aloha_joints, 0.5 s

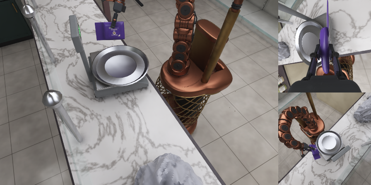R joints 44 2 10 20 14 28 -24, 417 -258 1203, 50 29 -82, -28 -84 -47, 23. Torso joints 558. Camera 732 736 1891, -26 -53 -80, -89 45 0
[0.771, 0.034, 0.182, 0.352, 0.241, 0.497, -0.415, 0.24, 0.558]

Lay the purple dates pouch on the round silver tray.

[0.682, 0.009, 0.278, 0.431, 0.356, 0.456, -0.370, 0.20, 0.559]
